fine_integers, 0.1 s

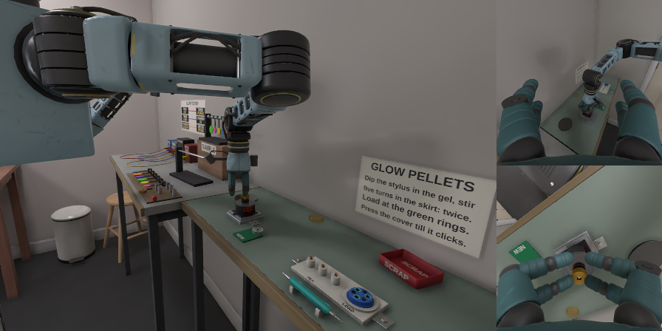R 453 -165 62, 1 0 -100, 72 69 1, 12, tips 19 -14 109, 19 14 109, -19 15 110, -19 -15 110. L 442 93 381, 25 -96 -12, -97 -25 -4, 112, tips 19 66 131, 19 -66 131, -19 -66 131, -19 66 131. Base. Camera -57 -646 316, 73 64 -22, 66 -75 2
45306,-16471,6241,12224,28811,27,1226,1857,-1417,10857,1857,1429,10872,-1857,1461,10990,-1857,-1514,10995,44157,9291,38118,14810,-11938,13483,11170,1856,6612,13103,1857,-6616,13100,-1857,-6616,13100,-1857,6615,13100,0,0,0

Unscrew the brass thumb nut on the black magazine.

45325,-16503,5903,12146,28976,73,1244,1857,-1430,10866,1857,1454,10887,-1857,1061,10892,-1857,-1015,10795,44266,9298,38089,14820,-11938,13474,11170,1856,6612,13103,1857,-6616,13100,-1857,-6616,13100,-1857,6616,13100,7,-8,0
